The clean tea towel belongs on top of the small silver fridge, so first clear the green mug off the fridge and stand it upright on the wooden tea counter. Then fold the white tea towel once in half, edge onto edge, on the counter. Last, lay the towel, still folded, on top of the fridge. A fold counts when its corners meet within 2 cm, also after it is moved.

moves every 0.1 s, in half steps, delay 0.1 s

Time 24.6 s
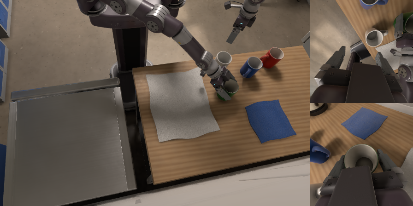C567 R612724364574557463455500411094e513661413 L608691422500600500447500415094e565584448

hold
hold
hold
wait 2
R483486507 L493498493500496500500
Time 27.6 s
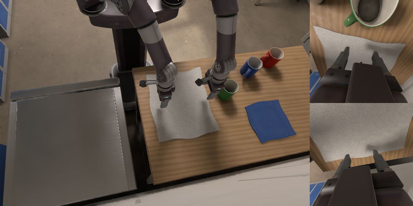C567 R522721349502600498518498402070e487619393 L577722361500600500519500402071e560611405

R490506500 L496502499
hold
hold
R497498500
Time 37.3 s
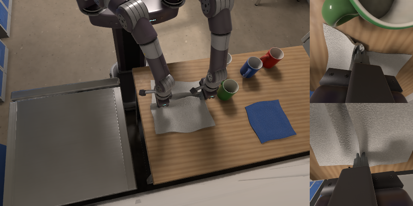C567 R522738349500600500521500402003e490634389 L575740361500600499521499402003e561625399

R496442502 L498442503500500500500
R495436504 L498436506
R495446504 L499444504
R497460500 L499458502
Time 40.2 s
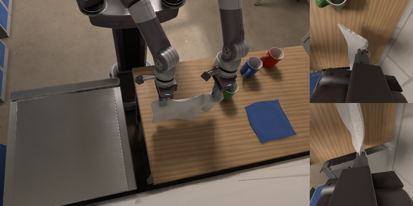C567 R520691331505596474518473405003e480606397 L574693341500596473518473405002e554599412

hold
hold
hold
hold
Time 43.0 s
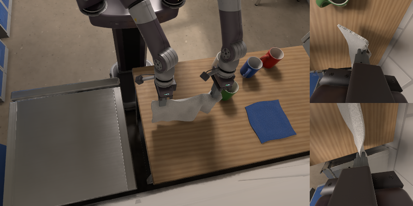C567 R520696334505596473518472406003e481605398 L574698344499596472518473405002e555599413

R483542572 L483542569
R482532578502500501500 L483534576
R482536578504500501500 L483536576502500501500
R482544573506500502500 L483544572506500502500
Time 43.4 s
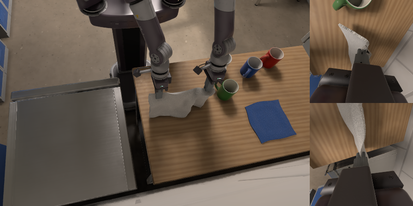C567 R517705347505596473518472406003e481603402 L571706357500596472518473406002e555598416

R484552567510500503500 L484554567510500503500
R485558563513500502500 L485560563513500502500
R486558561513500502500 L486560561513500502500
R487556560513500502500 L487556560513500502500
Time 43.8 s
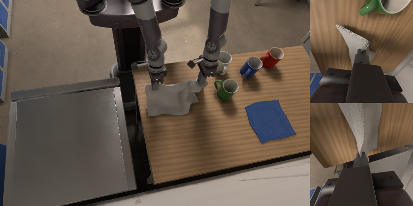C567 R514716362504598479518479404003e484604404 L568718372498598479518479404002e556600416

R485552556515500503500 L487552557513500502500
R486546551515500503500 L487546550513500502500
R488542548513500502500 L489542546513500502500
R490538542513500502500 L490538542513500502500
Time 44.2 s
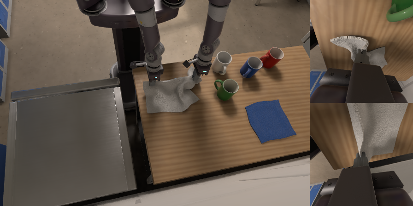C567 R512728374501599490518490402003e488610403 L566730384496599489519489402002e558607413

R489532536513500502500 L491532537513500502500
R491524530510500503500 L492526531510500503500
R493514520 L495516521
L497506510503498500500
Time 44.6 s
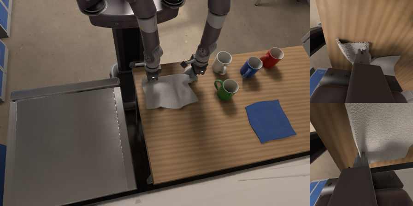C567 R510736382500600499518499402003e491615402 L564738392494600498518499402002e561612410

hold
L499500502501500498500
hold
hold
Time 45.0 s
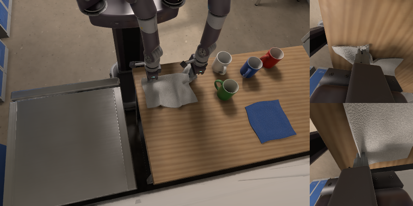C567 R510736382500600499519499402003e491615402 L564738392494600498519499402002e561612410

R497494500500500500517 L498498503501500498517
R497492500500500500537 L498494503501500498537
R497492500 L499492502
R499488502500500500506 L497490500500500500506
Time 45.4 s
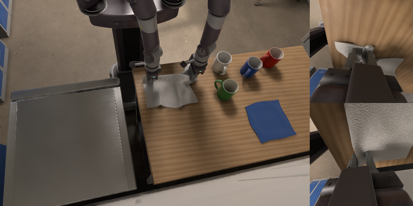C567 R510736382500600499519499402040e490614402 L564737392494600499519500402039e560611410

R499474502 L498478503500498497500
R498460499501500498510 L499460502502498494509
R497446490 L499444494503500492500
R495440479 L499438480501500491500
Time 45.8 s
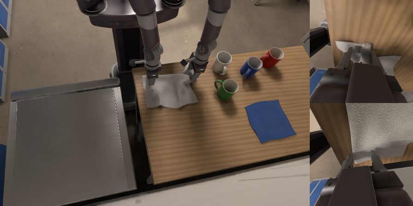C567 R510731382500600500519500402056e489611403 L564732392496600499519500402054e559607411

R493460448 L499460450502500494500
R489488419502502501500 L500490421502502497500
R487508405 L500508407
R488512410500500500500 L498512413
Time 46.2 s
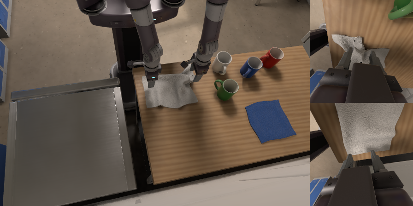C567 R509722371500600500518500402056e484608400 L564724382501600500519500402054e555604410

R490508434498498499500 L496508436498498499500
R492502463 L498502462
R494500484 L497498483
hold
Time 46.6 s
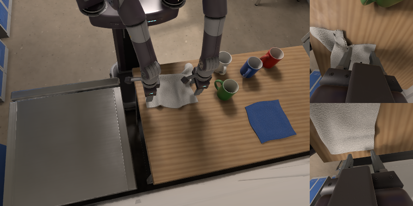C567 R507724356500600501519501402056e481614393 L564727367501600501519501402054e553610404

hold
hold
hold
R499498502
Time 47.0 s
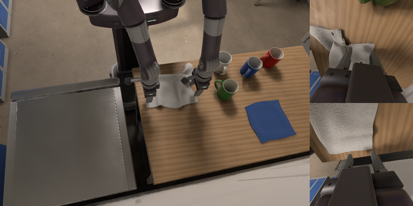C567 R507725355500600501519501402056e481614392 L564727366501600500519500402054e553610403

R500498503 L498498503
hold
hold
hold
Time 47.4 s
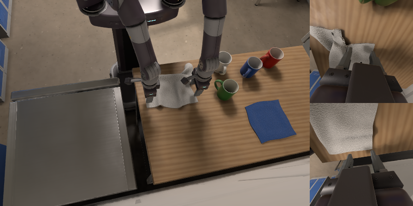C567 R507725355500600500519500402056e481614392 L564727366501600500519500402054e553610403

R500516503500502500500 L492514497499500502500
R502532501499504502500 L487530494
R503542500497504500500 L489540492
R502546501 L492544494499500502500
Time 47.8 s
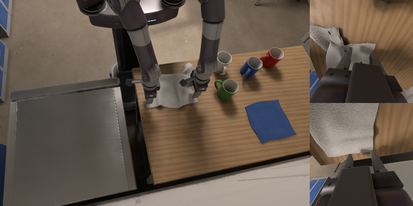C567 R507729355499600500517500401056e482617391 L562731365500600500519500402054e553613402

R499538502500502500500 L493538500
R498528503 L496528502
R498520503 L498518503
R498514503 L499514502500500500500
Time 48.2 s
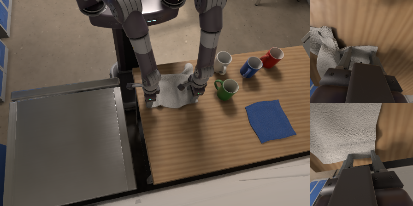C567 R508738355499600500516500401056e484624389 L561740365499600500519500402054e553620398

R499506502
hold
hold
hold
R499506502500500500490 L500506500500502500491
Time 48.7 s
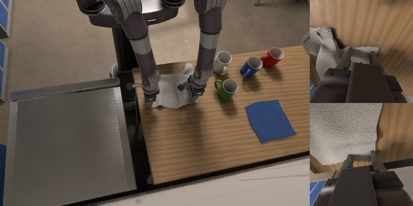C567 R508738355500600500516500401056e484625389 L561740365499600500519500402054e554621398

R499506502500500500490 L500506500500502500490
R498506503502500501493 L499506502500500500490
R498506503502500501490 L499506502500498500490
R498506503500500500492
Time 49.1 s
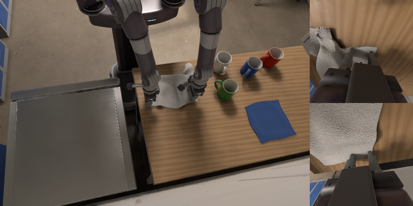C567 R508738355500600500516500401040e484625389 L562740364499600500519500402045e554621398

R498506503500500500490 L498506503500500500490
hold
R497506500502500501490 L499506504500500500490
R496506502502500501490 L499506504500500500490
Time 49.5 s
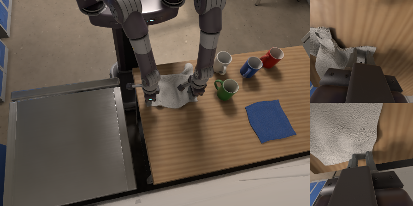C567 R508738355500600499516499401027e484625389 L562740364499600500519500402026e554621398

hold
R498506503
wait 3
L499506502
R500500500500500500500 L500500500
hold
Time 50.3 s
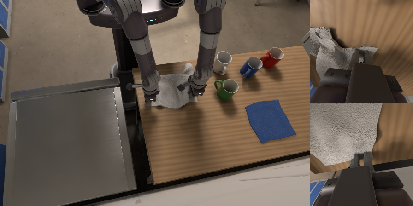C567 R508738355500600500516500401018e484625389 L561740364499600500519500402017e554621398

R499500502 L499500502500500500503
hold
hold
L499500502500500500497
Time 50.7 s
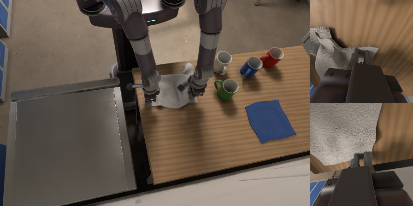C567 R508738355500600500516500401018e484625389 L562740364499600500519500402020e554621398

hold
R498502499 L500502500
R500504493 L502504497500500497500
R502506477 L510504485
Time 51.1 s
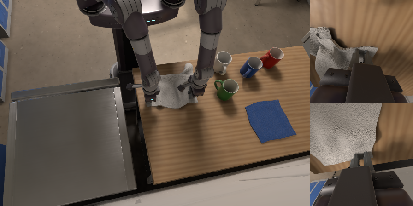C567 R508738355500600500516500401018e484625389 L562740364499600500519500402017e554621398

R505506462 L519504474
R505506455502498501500 L523504467
R506506453 L526504464500500500503
R506506453500498500500 L526504464
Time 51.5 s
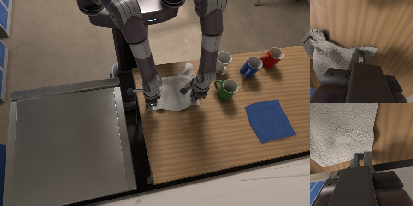C567 R509738348500600500516500401018e484629386 L565740359500600500519500402017e555624396

R505506452 L523504465500500500497
R505506452 L523504465
R506506453500498500500 L524504466
R505506459 L521502471
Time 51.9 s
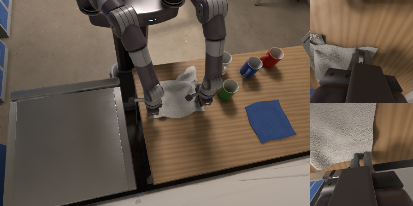C567 R511738337500600501517500402017e483637382 L570740351499600500519500402017e557629395

R503508468499498502500 L516502477
R501506481 L509502487
hold
hold
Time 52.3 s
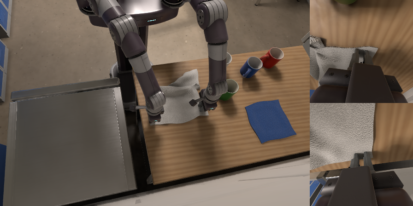C567 R512738331500600500519500402017e482644381 L573740346499600500519500402017e559633394

hold
R497506500500500500500
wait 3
R497496500 L500492500
R499484502500500500519 L499482502500500497520
R499476509 L495476507
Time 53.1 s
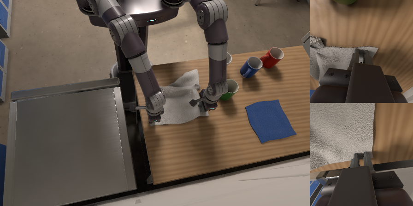C567 R512738330500600500519500402017e482643381 L574740346499600500519500402017e559633394

R499476519500500500534 L490476515500500500526
R500484524 L486482520
R501492526500500500513 L485494521500500500513
R501500526 L487504518
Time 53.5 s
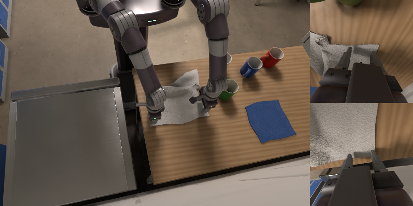C567 R512734334500600500519500402069e483636383 L572736349500600500519500402070e557627395

R501506523 L491508513
R500510514 L493512510
R500512507 L495512507
R499512504 L498512503
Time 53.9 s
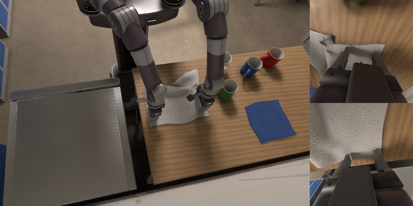C567 R513735337500600500519500402070e484635383 L570738351500600500519500402071e557627395

R498512503500500500503 L499510502
R497512500 L499510502
R497510500 L499508502
L498506503
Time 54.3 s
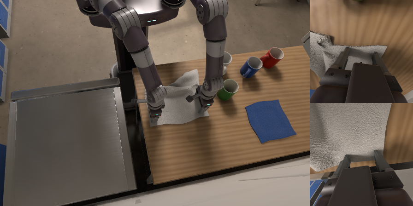C567 R513738337500600500519500402073e484637383 L570740351500600500519500402071e557629395

R498506503500500500497
hold
hold
hold
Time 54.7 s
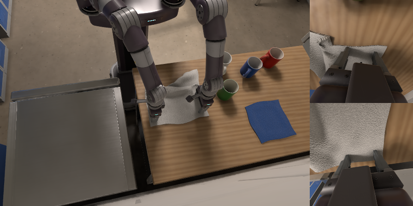C567 R513738337500600499519499402070e484637383 L570740351500600500519500402071e557629395

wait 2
R498506503502500501490 L499506502500502500490
R498506503502500501490 L499506502500502500490
R496506502500500500490 L498506503500500500490
R496506502500500500490 L498506503500500500490
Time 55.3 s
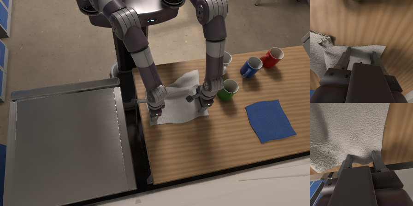C567 R513738337500600500519500402060e484638383 L570740351500600500518500402061e557629395

R497506505503500500490 L498506503500500500490
R498506503502500501490 L499506502500500500490
R496506502502500501490 L499506502500500500490
R495506504500500500490 L500506503500500500490
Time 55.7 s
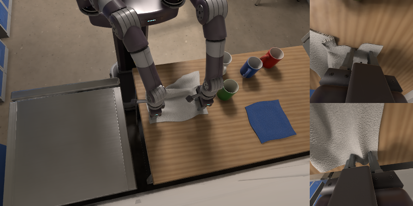C567 R513738337500600500519500402041e484638383 L570740351500600500519500402042e557629395

R497506505500500500490 L499506504500500500490
R497506505502500501490 L499506504500500500490
R496506502502500501490 L498506503501500498490
R496506502502500501497 L499506502501500498494
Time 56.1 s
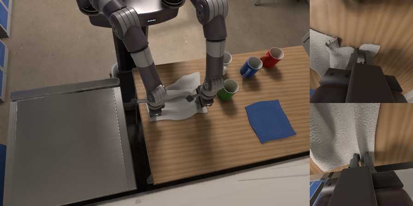C567 R513738337500600500519500402016e484638383 L570740351500600499519500402021e557629395

R496506502500500500503
hold
hold
R498506503502500501500
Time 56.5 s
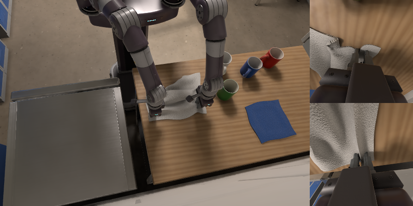C567 R513738337500600499519499402018e484637383 L570740351500600500519500402018e557629395

hold
hold
L499496504500500500508
L498486506500500500527
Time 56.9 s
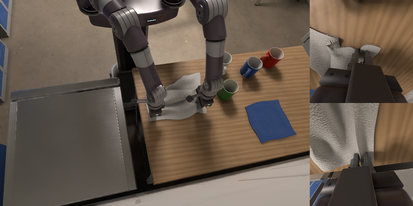C567 R513738337500600500519500402018e484638383 L570740351500600500518500402021e557629395

L499470509
L496460512500500500514
L495462514
L495468514
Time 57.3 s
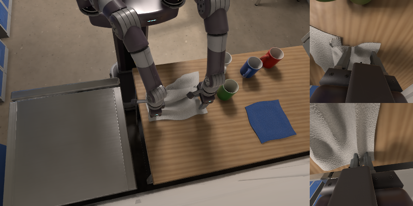C567 R513738337500600500519500402019e484637383 L570733353500600499519499402059e557622397

L497480508
hold
L499500502
L499500502
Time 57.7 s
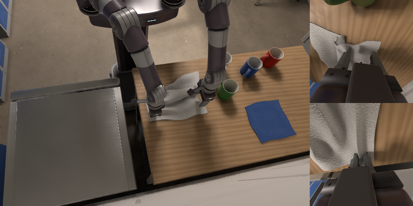C567 R513738337500600500519500402019e484637383 L570731354500600500519500402059e557620398

hold
hold
L487498505504500501503
L475500511509500501504
L468502514513500502500
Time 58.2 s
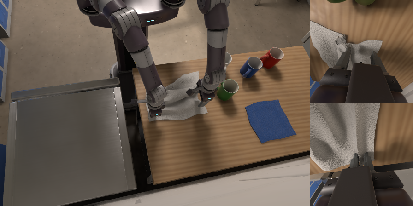C567 R513738337500600500519500402019e484637383 L568731355499600502519502402063e556620398

L466508513513500502500
L477520508509500501500
L489530505
L496530502
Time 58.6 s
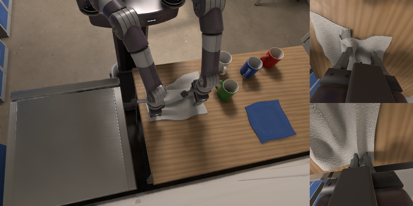C567 R513738337500600500519500402019e484637383 L563734357498599510519510402063e553623396

L500522500
L499518502
L499514502500500500490
L499508504500500500490
